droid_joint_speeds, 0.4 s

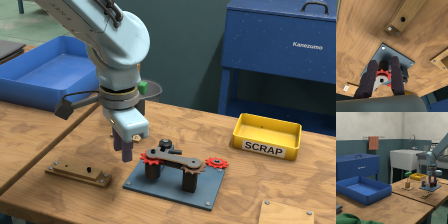R joints 25 28 5 107 -17 53 9, 507 -179 881, -1 0 -100, 67 74 0, 28. Torso joints 424. Camera -14 -439 1272, 83 27 -48, 33 -94 4

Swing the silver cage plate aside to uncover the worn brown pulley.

[0.03, 0.17, -0.37, -0.52, 0.14, 0.41, 0.70, 0.61, 0.000]
